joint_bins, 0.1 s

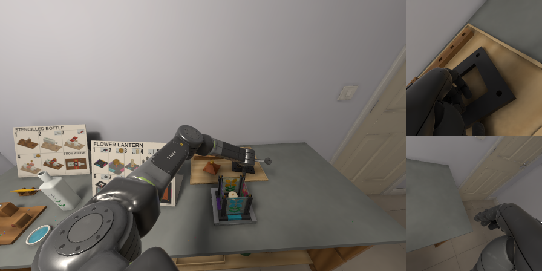R joints 118 32 -60 100 83 -115 64, 418 -128 521, 0 0 -100, 100 0 0, 96, tips 15 -12 123, 21 106 124, 4 106 125, -13 107 122, -28 104 102. L joints 85 32 -115 66 53 -54 92, 634 296 11, 0 0 -100, -83 -55 0, 25, tips 16 -19 106, 16 -74 108, 6 -44 74, -10 -41 66, -21 -39 60. Torso joints 299. Base. Head 44 31. Camera 76 63 630, 59 59 -54, 70 -72 -3

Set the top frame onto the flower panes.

128 128 128 128 128 128 128 255 128 128 128 128 128 128 128 128 128 128 128 128 128 128 128 128 128 128 128 128 128 128 68 128 128 128 128 128 128 128 128 128 128 128 128 128 128 128 128 128 128 128 128 128
